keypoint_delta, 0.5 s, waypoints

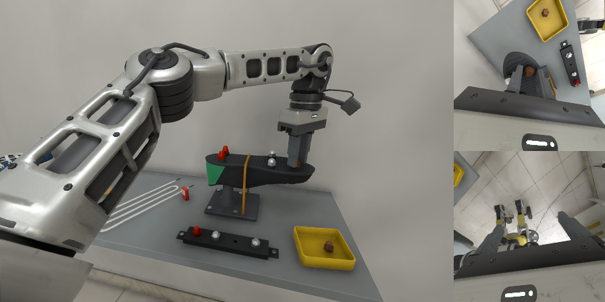R 371 11 -41, 0 100 0, 81 0 -59, 110. L 166 181 415, 0 100 0, -82 0 -58, 27. Base. Head 36 21. Camera 355, 0 36 93, 100 0 0

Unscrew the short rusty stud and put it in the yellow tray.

R500500500 L500500500496501550502501451 B500500500
